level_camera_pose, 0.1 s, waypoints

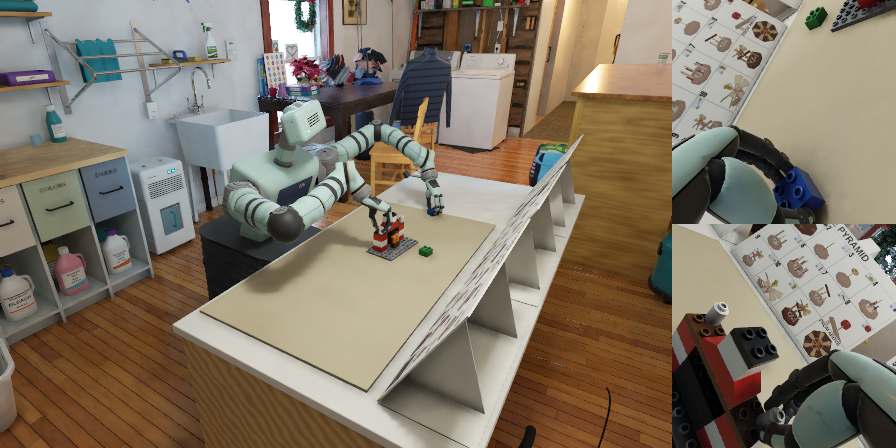R 128 562 1194, 6 100 -2, 95 -6 -32, 7, tips 12 27 104, 20 47 105, 5 46 105. L 354 631 1496, 0 100 0, -41 0 91, 28, tips 13 -20 104, 20 -61 105, 6 -61 105. Base. Camera 1459, -1 41 91, 100 2 0
R532641549506600498595494468007t500500500i500500500m500500500 L589658624500600500459500591028t500500500i500500500m500500500 B500500500

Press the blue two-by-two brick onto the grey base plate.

R532642549505600498595494468000t503517494i497487494m500494497 L589658624500600500459500591012t502485496i499507498m499508498 B500499500
